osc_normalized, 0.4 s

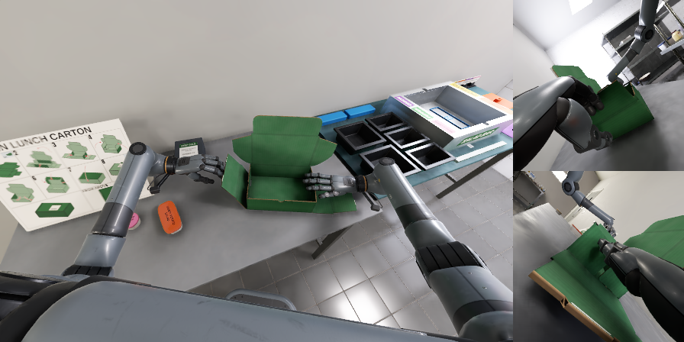R 545 -187 799, 7 60 -80, -14 80 59, 28, tips 58 103 74, 33 142 97, 6 153 101, -22 143 98. L 489 211 908, 14 -66 -74, -16 72 -67, 40, tips 17 -18 123, 26 -75 125, 6 -76 125, -15 -75 121. Base. Head 8 52. Camera 122 12 1446, 61 9 -79, 14 -99 0

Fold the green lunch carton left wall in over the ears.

[0.000, 0.000, 0.000, 0.000, 0.000, 0.000, 0.49, 0.000, 0.000, 0.000, 0.000, 0.000, 0.000, 0.000, 0.000, 0.000, 0.000, 0.000, 0.000, 0.008, -0.066, 0.029, -0.002, -0.002, -0.028, 0.09, -0.001, 0.021, 0.000, 0.000, -0.030, -0.001, 0.000, -0.017, -0.001, 0.002, -0.017, 0.000, 0.000, 0.000, 0.000, 0.000, 0.000]
